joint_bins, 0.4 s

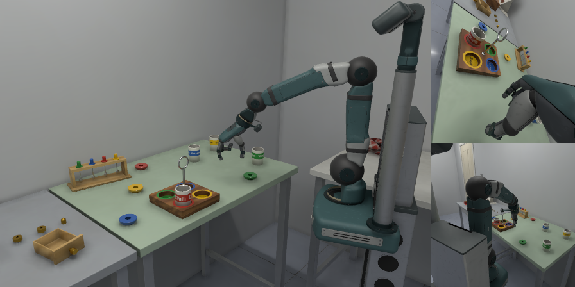R joints -3 -8 123 32 -20, 481 27 123, -4 -21 -98, 94 33 -11, 44, tips 16 6 124, 15 87 125, 6 44 74. Torso joints 485. Base. Camera 61 1293 614, 34 -89 -31, -93 -36 0

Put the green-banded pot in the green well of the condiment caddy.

175 130 123 143 134 118 128 128 128 128 128 128 128 128 128 128 128 128 128
